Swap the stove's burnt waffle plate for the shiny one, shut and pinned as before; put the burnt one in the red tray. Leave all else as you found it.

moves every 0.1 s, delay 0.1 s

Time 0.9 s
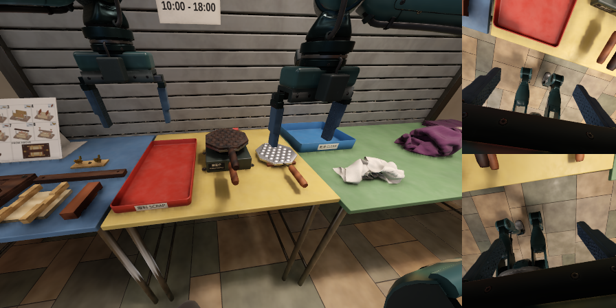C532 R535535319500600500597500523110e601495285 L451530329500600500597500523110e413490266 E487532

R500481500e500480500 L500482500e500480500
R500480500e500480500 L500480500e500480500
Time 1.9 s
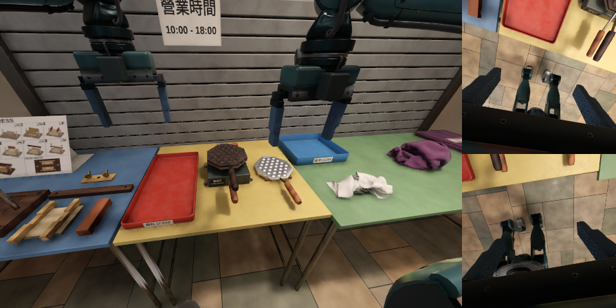C532 R535535319500600500597500523110e601495285 L451530329500600500597500523110e413490266 E487532

R500480500e500480500 L500480500e500480500
R500479500e500480500 L500480500e500480500
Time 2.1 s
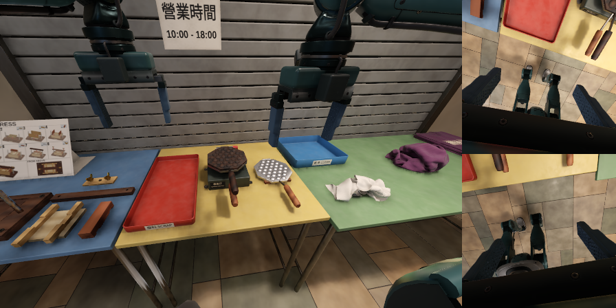C532 R535535319500600500597500523110e601495285 L451530329500600500597500523110e413490266 E487532

R500480500e500480500 L500481500e500480500
R500483500e501481501 L500483500e499481500
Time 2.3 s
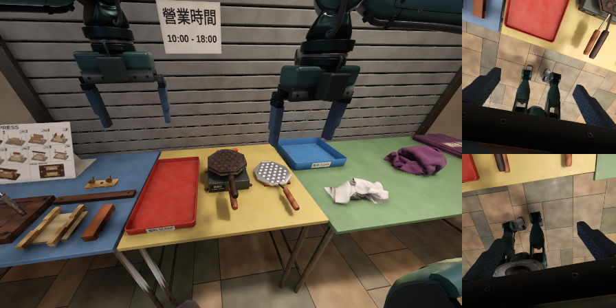C532 R535535319500600500597500523110e601495285 L451530329500600500597500523110e413490266 E487532

R500487500e502482501 L500486500e497481500
R500492500e501488500 L500492500e498488500
